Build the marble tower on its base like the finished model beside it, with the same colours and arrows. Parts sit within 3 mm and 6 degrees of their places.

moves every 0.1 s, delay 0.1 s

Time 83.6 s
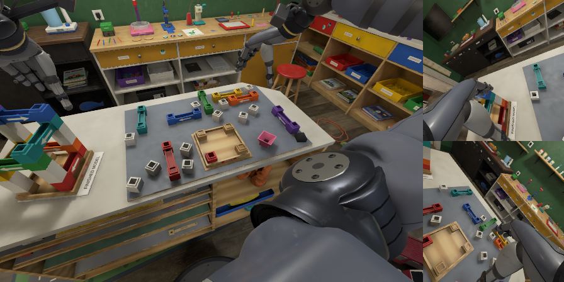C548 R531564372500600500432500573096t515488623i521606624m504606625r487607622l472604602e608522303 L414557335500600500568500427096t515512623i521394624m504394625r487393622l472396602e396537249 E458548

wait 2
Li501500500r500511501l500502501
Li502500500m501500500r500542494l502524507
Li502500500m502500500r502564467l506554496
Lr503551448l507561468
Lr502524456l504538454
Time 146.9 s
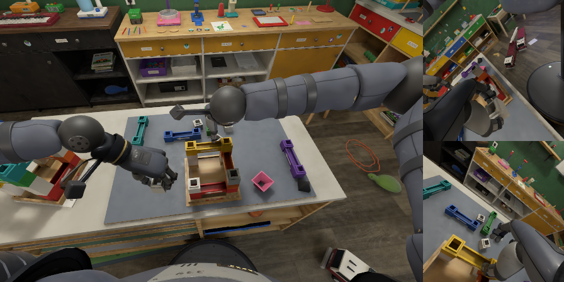C553 R503607341499600499487501599052t515513624i524580626m507580625r490540563l478540557e587544310 L467615299500600501400500500031t515477624i524432625m506432625r490458556l478458551e370551274 E504553

R540515543500496500500r500500502l501500501e526509488 L543495508500493499500
R538518543500496500500e520510490 L530503506500496499500
R538518543501496499500e515510492 L517510503500498500500
R538518542501496499500l500499501 L508508501
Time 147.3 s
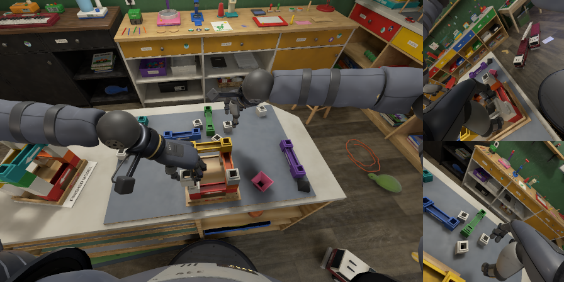C553 R519611360499600498481501598052t515513624i524580626m507580625r490540566l479540559e598547304 L485613302501600501401501489030t515477624i524432625m506432625r490458556l478458551e382548293 E504553

R538518542501496500500 L502503501
R539518542501496500500
R539518542501496500500
R538519542501496500500
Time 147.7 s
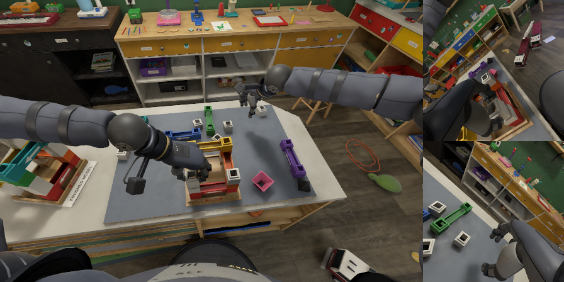C553 R537619380500600499475501597052t515513624i524580626m507580625r490540566l479539560e601552303 L487615303501600501401501489030t515477624i524432625m506432625r490458556l478458551e385549296 E504553

R537520541501496499500e486516508
R533520537501497499500
R528521532501498500500
R520522523500498500500
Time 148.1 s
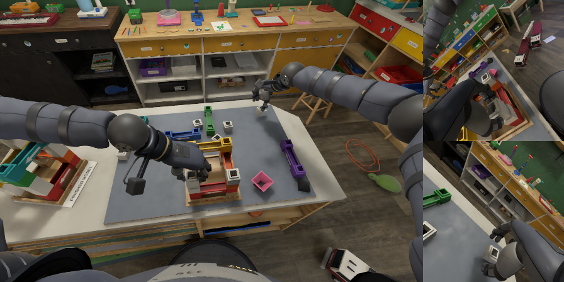C553 R553628398500600500470500595052t515513624i524580626m507580625r490540566l479539560e596560305 L487615303501600501401501489030t515477624i524432625m506432625r490458556l478458551e385549296 E504553

R512521514
R504513506
R500504502
R499499500501500500500
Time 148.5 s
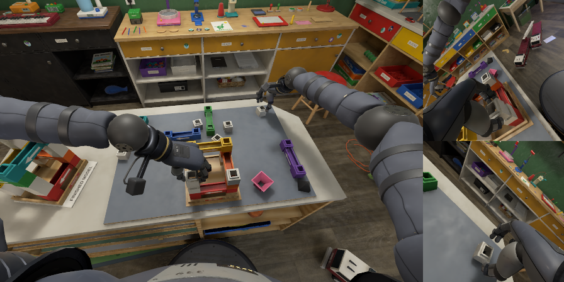C553 R560637405500600499468501595052t515513624i524580626m507580625r490540566l479539560e588568308 L487615303501600501401501489030t515477624i524432625m506432625r490458556l478458551e385549296 E504553

hold
R500500500
R500502500t500504500i500495500m500496500 L500501500t501475493r500499500
R500512500t500505500m500495500 L500504500
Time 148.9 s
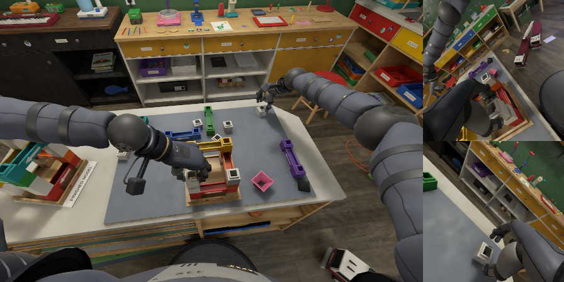C553 R559637405500600500468500595052t515513624i524580626m507580625r490540566l479539560e588569308 L487615303501600501401501489030t515477624i524432625m506432625r490458556l478458551e385549296 E504553

R500521500500499500500t500505500i500495500 L501507500501500500500
R499521500t500504500i500494500m500495500 L501509500
R500514500t500504500i500494500m500495500 L500509500
Rt500504500i500494500m500495500 L500508499
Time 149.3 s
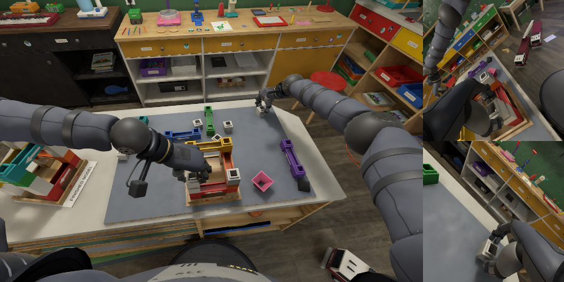C553 R559644405500600500467500594041t515518624i524574626m507575625r490540566l479539560e584573308 L487618303500600502401501489030t514477624i524432625m506432625r490457556l478458551e385551297 E504553

Rt500504500i500493500m500495500 L500506499
R500500500t500501500i500493500m500495500 L500503500
Ri500498499m499500500 L500503500
Rt501511498i499495498m499497499r500500499l500501499
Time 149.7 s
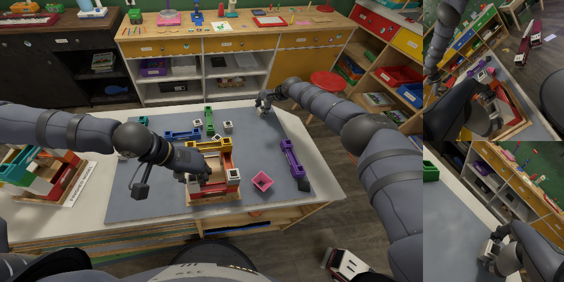C553 R559645405500600500467500594033t515520625i524568626m507569625r490540566l479539560e584574308 L487620303501600502401501489030t514477624i524432625m506432625r490457556l478458551e386552297 E504553

R500500500t502522495i498492497m499494497r500500497l501500497
Rt503527492i498488496m500490496
Rt502525493i498487496r500500497l501500497
Ri499486496m500489496r500500497l501500497
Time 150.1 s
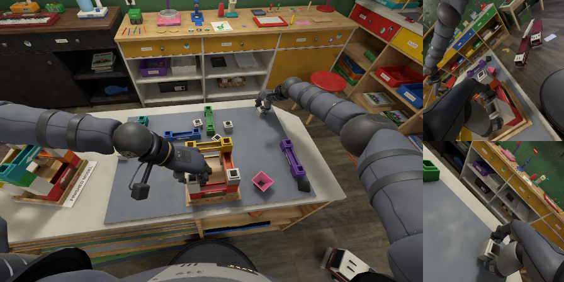C553 R559645405500600500467500594031t515522624i524568625m506569625r491540564l479539557e584574308 L487620303501600502401501489030t514478624i524432625m506432625r490457556l478458551e386552297 E504553

hold
Rr499500497l500500498
Rr499500497l500500498
Lt501481495i499509498m500509497
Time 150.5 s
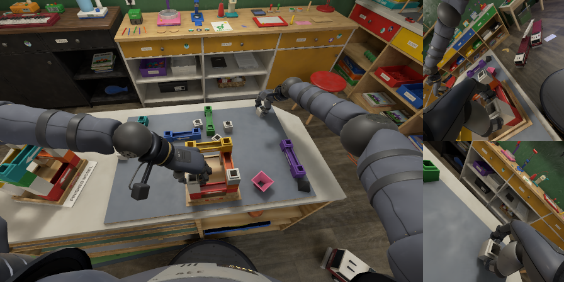C553 R559645405500600500467500594030t515523624i525567625m507569625r491540561l480539555e584574308 L487620303501600502401501489030t514478624i524432625m506432625r490457556l478458551e386552297 E504553

Rt503525493r500501497l500501498 L500502500t500494499i500503499m500503499
Lt500501500i500499500m500499500
L500501500t500502500i500498500m500498500
R500497500 L499500500t500503500i500496500m500497500
R499483499r500501499l500501499 L500499500t500503500i500496500m500496500
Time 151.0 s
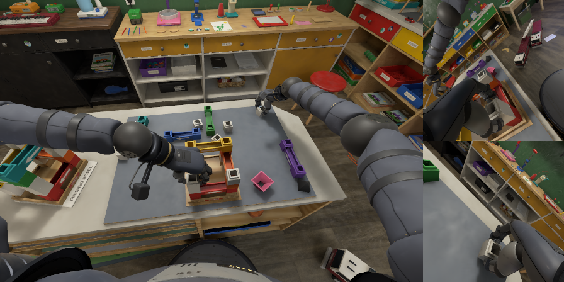C553 R559645405500600500467500594030t515523624i525567625m507569625r490541557l479540552e584574308 L487620303501600502401501489034t514480624i524431625m506431625r490457556l478458551e386552297 E504553

R498468497e517477500 L500496499t500506500i500492500m500492500r500501502l500502504
R491459487 L500488499t501504500m500493500r500502506l500501503
R482459475500501500500r499502499l500501500 L500480500t501502500r500501504l501502506
R475465464500503500500 L501470507r500501503l501501504e499480498
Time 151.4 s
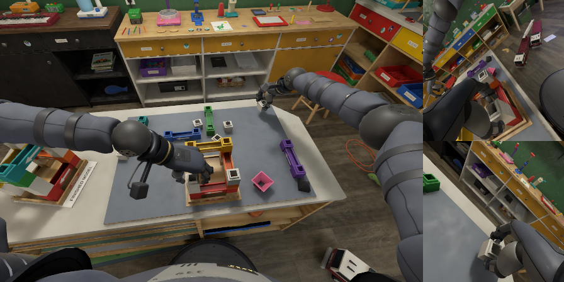C553 R558633402500600500467500594030t515523624i525567625m507569625r490542556l478541551e591565307 L487618303501600502401501489047t514485624i524423625m506423625r490459559l478460553e385551296 E504553

R471473458499505500500 L502466517501500500500r500500502l500500503e501476499
R469478456499506500500 L504475534503500500500l500500502
R468481456499506500500 L506489549505500501500r500500502
R467482456499505500500 L507501557506500501500r500500502
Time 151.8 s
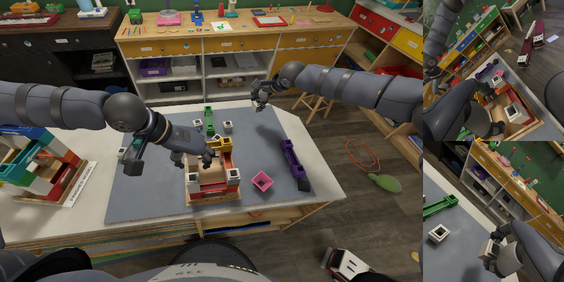C553 R546620385500600501474500596030t515523624i525567625m507569625r489543556l478542551e603552302 L488605311501600504401501489048t515485624i524422625m506422625r490459562l478460558e386543297 E504553

R467482455499505500500e503486497 L507509558507500501500r500500502l501500501e519503517
R468482455499506500500e498486500 L507511557508500501500r500500502e519504517
R468481455499506500500e494487503 L507512557508500501500e519507516
R467482455499505500500e490488506 L507513557508500501500l500500501e522510516
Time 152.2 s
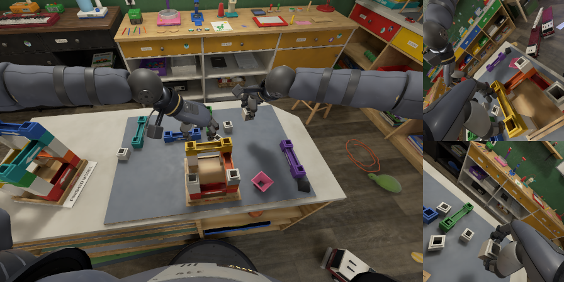C553 R532612365500600500482500598030t515523624i525567625m507569625r489543556l478542551e605546300 L491608337499599514401500489048t515485624i524422625m506422625r490459565l479461559e394544304 E504553

R467483456499505500500e485489508 L507512558508500501500r500501501e523511517
R469486459499504500500e482490510 L507513557508500500500e524512514
R473491463499503500500e481493510 L506515556508500500500e526515515
R480500473e484499509 L506519555508500501500e527519515
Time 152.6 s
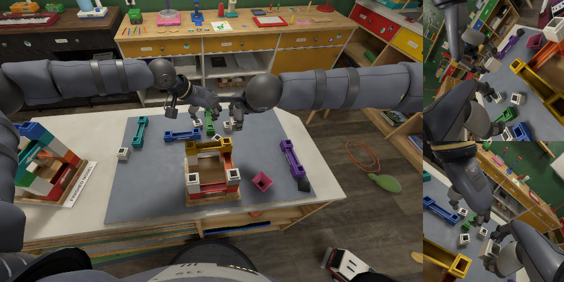C553 R518605346500600500490500599030t515523624i525567625m507569625r489543556l478542551e599541303 L494613363498597524401500489048t515485624i524422625m506422625r490460566l479461560e404549311 E504553

R487509483500501500500e489504507 L506525551508500501500e529523513
R494509492 L505534540507500501500
L504538528506500501500
L502536516
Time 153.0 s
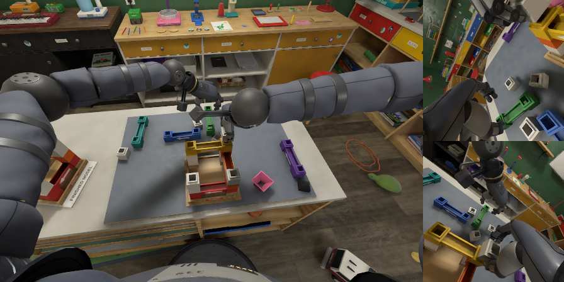C553 R512606337500600501492499600030t515523624i525567625m507569625r489543556l478542551e594541306 L496624384496594534401500490048t515485624i524422625m506422625r490460566l479461560e417559317 E504553

L500529506
L500516502
hold
L500501499501500500500
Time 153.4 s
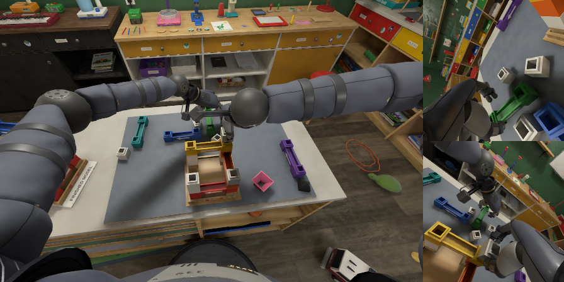C553 R512606337500600500492500600030t515523624i525567625m507569625r489543556l478542551e594541306 L497636389496593537401500490048t515485624i524422625m506422625r490460566l479461560e422567317 E504553

hold
hold
Lt500496500i500504500m500504500
Lt500495500i500505500m500505500
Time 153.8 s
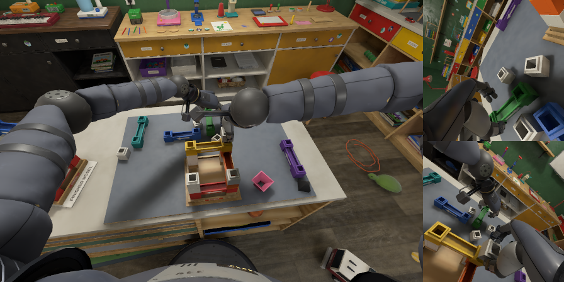C553 R512606337500600500492500600030t515523624i525567625m507569625r489543556l478542551e594541306 L497636389496593537401500490048t515485624i524422625m506422625r490460566l479461560e421567317 E504553

Lt500495500
Lt500496500i499501500l500500499
Lt501489498i499505499m500505498r500499498l500500498
Lt500497499i500502500m500502499r500499500l500500499
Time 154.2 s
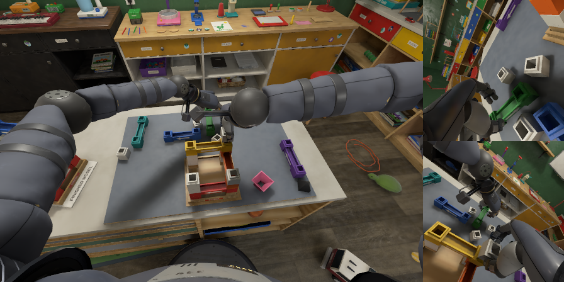C553 R512606337500600500492500600030t515523624i525567625m507569625r489543556l478542551e594541306 L497636389496593537401500490038t515480624i524426625m506427625r490460566l479461560e421567317 E504553

Lt500502500i500500501m500499500l500500501
Rt504525493i497486496 Lt499505501m500498501r500500501
Li500499500
hold
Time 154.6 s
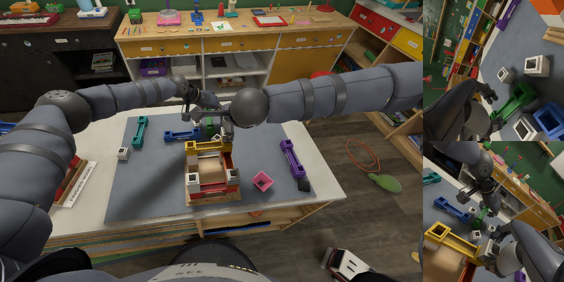C553 R512606337500600500492500600030t515523624i524567625m507568625r489543556l478542551e594541306 L497636389496593537401500490036t515478624i523427626m506428625r490459566l478461560e421567317 E504553

hold
R500504499499499500500 L501513506
R500508498498498501500 L501526511500499500500
R501510499 L500524509e514515500
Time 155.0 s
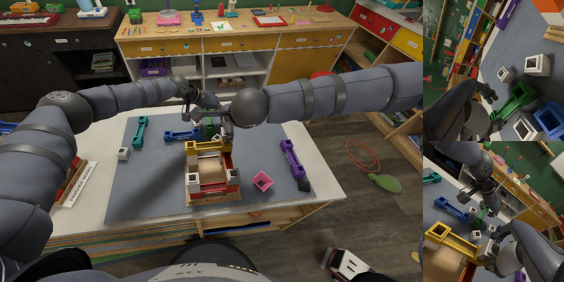C553 R512607337500600500491500600030t516522624i523568625m506568625r489543556l478542551e594542306 L497638390496593537401500490037t515479624i524427625m506427625r490459566l478461560e423569317 E504553

R501509500 L500512505e508506500
R499507500 L500504502e504504500
R499506499 Le501501500
R500505499
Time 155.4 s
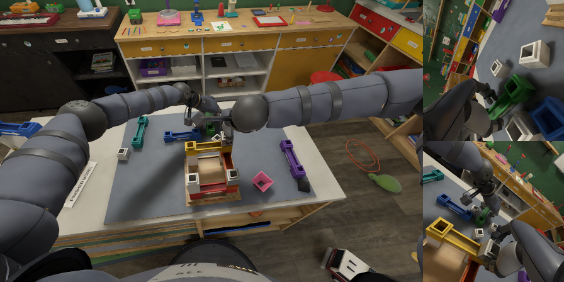C553 R512611337499600499490501599030t516522624i523568625m506568625r489543556l478542551e594545306 L497645393496593537401500489037t515479624i524427625m506427625r490459566l478461560e427574317 E504553

hold
hold
Rt502525493 L499502501t500495500i500504500m500505500
L499504501
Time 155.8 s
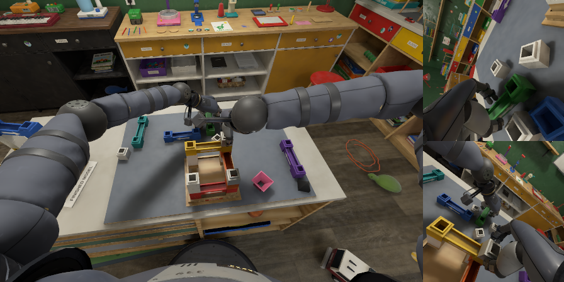C553 R512612337499600499490501599030t516522624i523568625m506568625r489543556l478542551e594545306 L497645393496593537401500489036t515479624i524427625m506428625r490459566l478461560e427574317 E504553

L500503501t500495500i500504500
Lt500496500i500504500m500505500
Lt500496500i500504500
Lt500501500i500505500m501500500
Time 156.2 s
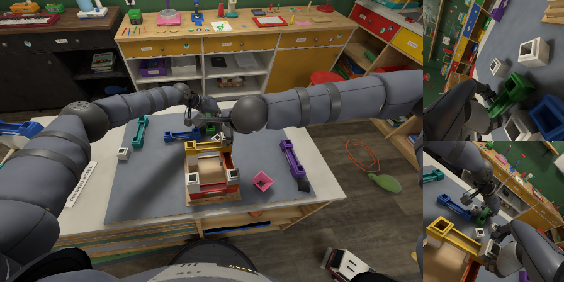C553 R512612337499600499490501599030t516522624i523568625m506568625r489543556l478542551e594545306 L497646393496593537401500489026t515474624i524433625m506433625r490459566l478461560e428575317 E504553

Lt500499500i500501500m500501500
Lt501489497i500503499m500505498r500500499l501500499
Rt501525493m500490497 Lt502479494i499507498m499509497r500500497l501500497
Lt502474491i498511496m499512495
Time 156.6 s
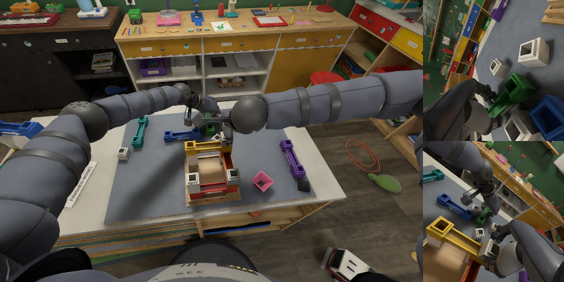C553 R512612337499600499490501599030t515522624i523568625m506568625r489543556l478542551e594545306 L497646393496593537401500489024t515473624i524434625m506434625r490459566l479461559e428575317 E504553

Lt502476492r500500497l501500497
Li499512496m500513495r500500497l501500498
Ll500500498
Lr500500497l500500498
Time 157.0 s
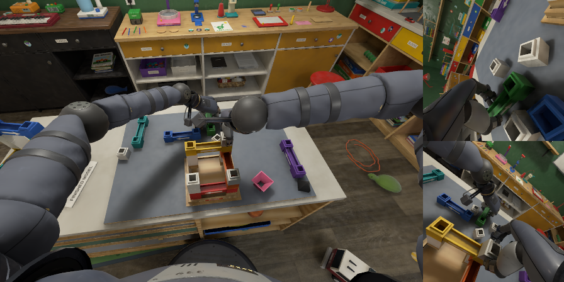C553 R512612337499600499490501600030t515522624i523568625m507568625r489543556l478542551e594545306 L497646393496593537401500489023t515472624i524434625m506434625r490460562l479461556e428575317 E504553

Rt501519495i499490497m500492497
R501502500t500507499i500496499m500497499 Li498511497r500499497l500499498
R501501500t500499500i500501500m500501500
Rt500498500i500502500m500502500
R500500500t500497500i500503500m500503500 Lr499499498l500499498
R500499500t500496500i500504500m500504500
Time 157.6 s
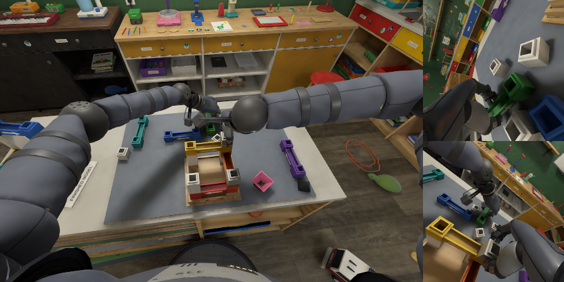C553 R512612337499600498490501599035t515520624i524570625m507570625r489543556l478542551e594545306 L497646393496593537401500489023t515472624i524434625m507434625r490459558l479460553e428575317 E504553

R500496500t500492500i500510500m500509500r500498504l501498503
R500489500t500495500r500499503l500499503 Lr500499499l500499499
R501480500r500498507l501498505 L500497500
R507472501r500500504l500499503 L500482499
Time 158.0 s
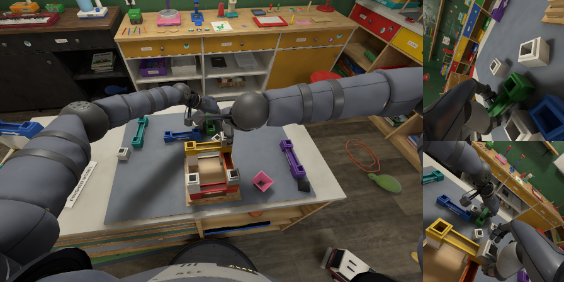C553 R512608337499600498490501600050t515514624i524579625m507579625r490542559l478541554e595544306 L497646393496593537401500489023t515472624i524434625m507434625r490458556l478458551e428575317 E504553

R515471503r500500504e516482488 L500464498500499500500
R531488505r500500502l500500502e526493482 L499452493500493500500
R543509508501499500500m499500501r500500502e537507476 L499451486500486500500
R542519508r500500502 L500463485500481500500
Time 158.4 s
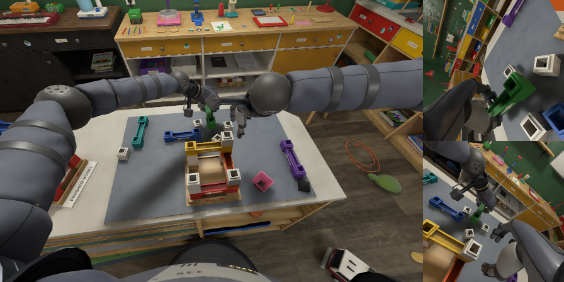C553 R523601339499600499490501599051t515513624i524580625m507580625r490541564l478539557e602539301 L496630391493593537402500481023t515472624i524434625m507434625r490457556l478458551e423565318 E504553

R535521507l501500502 L500477486499479500500e493472499
R531521507500500499500r500499501 L499483486499478500500e493492498
R534525507 L498483483499474499500e494502499
R539530508r500499501 L498483480500469499500e501499501
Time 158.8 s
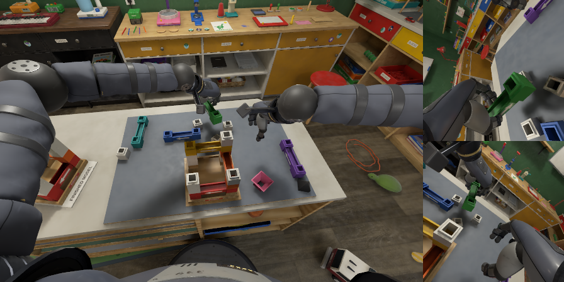C553 R538610342500600499489501599051t515513624i524580625m506580626r490541566l479539559e615544291 L495619384481593533413500451023t515472624i524434625m507434625r490457556l478458551e418552317 E504553

R539532507 L499483477500466500500e506495502
R534531506501499500500 L499485475500466500500e513493504
R523527504 L497489474500466500500e517493505
R513522503 L496491473500466500500e522495506
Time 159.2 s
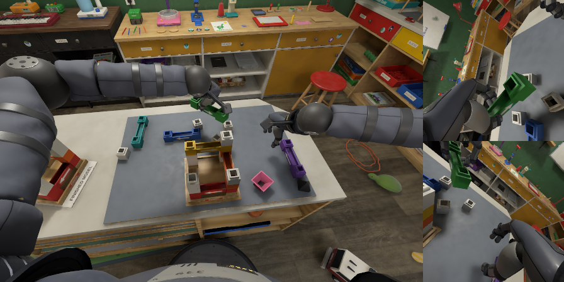C553 R554624346500600500488500599051t515513624i524580625m506580626r490540566l479539559e623551283 L494612373469593520447501415023t515472624i524434625m507434625r490457556l478458551e419550318 E504553

R506513502 L497491473499466501500e524497506
L497491473499467501500e525492505
R500500500 L497491473499467501500e525490504
L496491472499466501500e525489503
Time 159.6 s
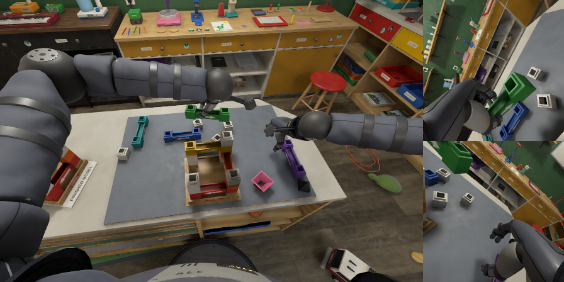C553 R556629346500600500488500599051t515513624i524580625m506580626r490540566l479539559e624554281 L492608361463593503495501400023t515472624i524434625m507434625r490457556l478458551e429548320 E504553

L496491472499466500500e526481501
L495492472499466500500e524474499
L495491473498466501500e522473497
L496491473498466501500e522474496
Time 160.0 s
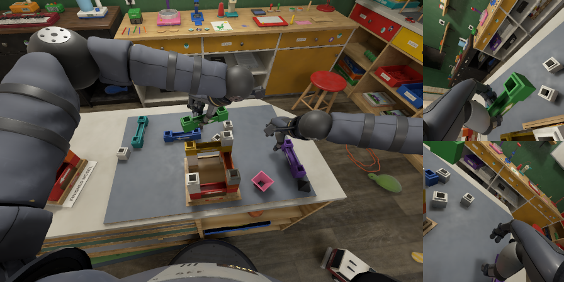C553 R556629346500600500488500599051t515513624i524580625m506580626r490540566l479539559e624554281 L490604348467593485545501411023t515472624i524434625m507434625r490457556l478458551e439540321 E504553

L495491472499466500500e518473494
L494491472499466500500e514471492
L494491471498466500500e511473491
L495492471498466500500e507475491
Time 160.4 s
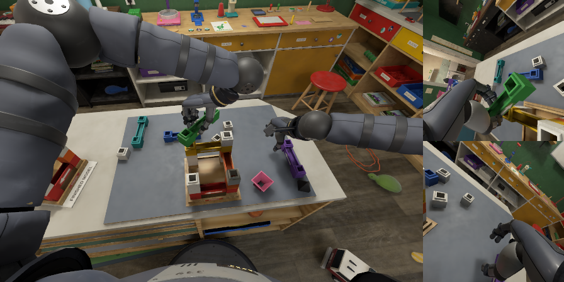C553 R556629346500600500488500599051t515513624i524580625m506580626r490540566l479539559e624554281 L488600336479593470583501444023t515472624i524434625m507434625r490457556l478458551e446528318 E504553

L495494471499466500500e501481493
L495496470499466499500e492490496
L494503468499469499500
L494511468499474499500
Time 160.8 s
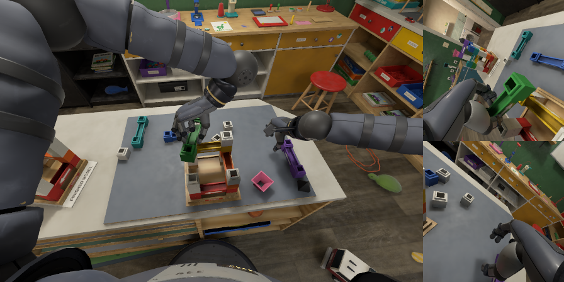C553 R556629346500600500488500599051t515513624i524580625m506580626r490540566l479539559e624554281 L486598322496593464600501491023t515472624i524434625m507434625r490457556l478458551e446520315 E504553

L497519476498483499500
L499524487498491500500
L500517495
L501506499
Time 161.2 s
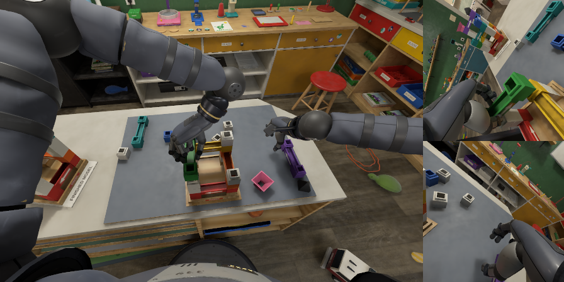C553 R556629346500600500488500599051t515513624i524580625m506580626r490540566l479539559e624554281 L485606314504593463599501512023t515472624i524434625m507434625r490457556l478458551e442524317 E504553

L501500500500500499500
hold
L500500500
L499504500
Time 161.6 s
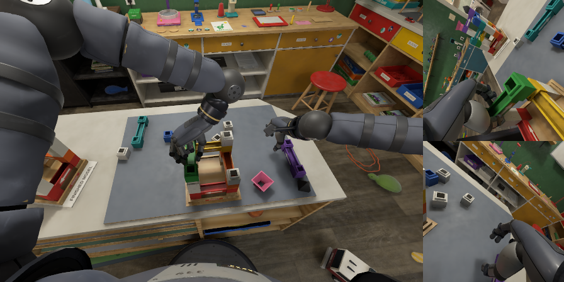C553 R556629346500600500488500599051t515513624i524580625m506580626r490540566l479539559e624554281 L485607314504593463599500512023t515472624i524434625m507434625r490457556l478458551e442524317 E504553

L499508499501499500500
L499509499
L500508499
L500507500
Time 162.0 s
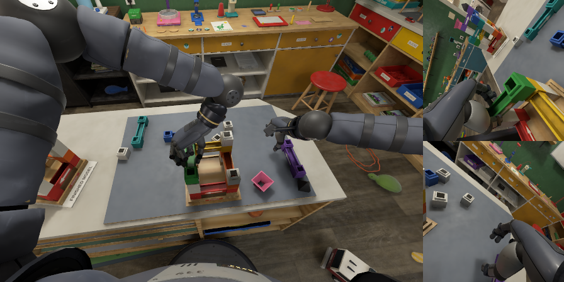C553 R556629346500600500488500599051t515513624i524580625m506580626r490540566l479539559e624554281 L485610313505593464599500513023t515472624i524434625m507434625r490457556l478458551e442526318 E504553

L500507500
L500505500
hold
hold
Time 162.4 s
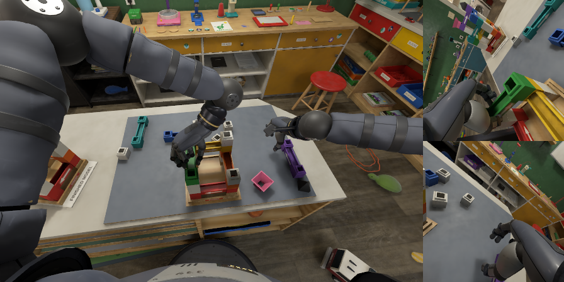C553 R556629346500600500488500599051t515513624i524580625m506580626r490540566l479539559e624554281 L485612314505593464599500513022t515472624i524434625m507434625r490457556l478458551e443527318 E504553

hold
Lt501487497i499506499m499507498
L500501500t500499500i500501500m500501500
R500500500 Lt500501500i500499500m500499500
L500500499t500502500i500497500m501497500
Lt500503500i500496500m500496500
L500497500t500507500i500493500m500493500r500501502l500501501
L500489500t500512500i500489500m500489500r500501504l500502504
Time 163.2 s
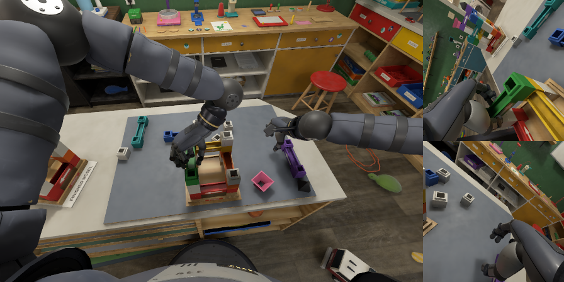C553 R556629346500600500488500599051t515513624i524580625m506580626r490540566l479539559e624554281 L485612313505593464599500513029t515475624i523431625m507431625r490457556l478458551e443527318 E504553

L500479501t500510500m500491500l501502506
L500469505501503500500r500501506l500501504
L500464511501508500500l500500502e499477491
L501472520502517500500r500501505l500500502
